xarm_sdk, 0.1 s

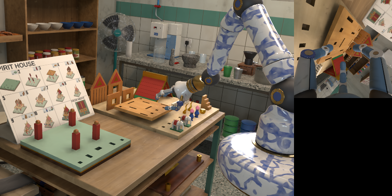R 585 -189 114, 81 -1 -59, 59 -1 81, 60, tips 0 -38 147, 33 19 146, -33 19 146. Base. Camera -60 1024 555, 49 -82 -30, -84 -54 8
arm.set_servo_cartesian([584.9, -189.3, 113.7, 126.0, -0.1, 89.4])
arm.set_gripper_position(358)
arm.move_thumb(0.0, -37.7, 146.7)
arm.move_index(33.0, 19.2, 146.5)
arm.move_middle(-32.8, 18.9, 146.5)
base.move(0.0, 0.0, 0.0)

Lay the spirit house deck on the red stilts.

arm.set_servo_cartesian([585.5, -190.2, 106.5, 126.0, -0.1, 88.9])
arm.set_gripper_position(359)
arm.move_thumb(0.0, -37.9, 146.7)
arm.move_index(33.2, 19.2, 146.4)
arm.move_middle(-33.1, 19.0, 146.4)
base.move(-0.1, -0.1, 0.0)
